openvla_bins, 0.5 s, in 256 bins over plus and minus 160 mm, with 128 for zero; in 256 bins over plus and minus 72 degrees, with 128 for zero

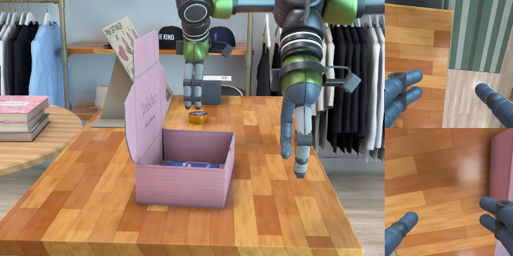R 7 -69 1355, -1 97 24, -13 24 -96, 74, tips 0 -47 145, 12 45 147, -12 45 147. L 156 44 867, -1 96 27, -5 27 -96, 64, tips 0 41 145, 12 -40 147, -12 -40 146. Base. Camera 422, 0 -96 -27

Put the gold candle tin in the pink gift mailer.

133 98 236 129 129 128 151 128 128 128 128 128 128 128 128 128 128 128 128 128 128 128 129 128 128 128 128 128 128 128 128 128 128 128 128
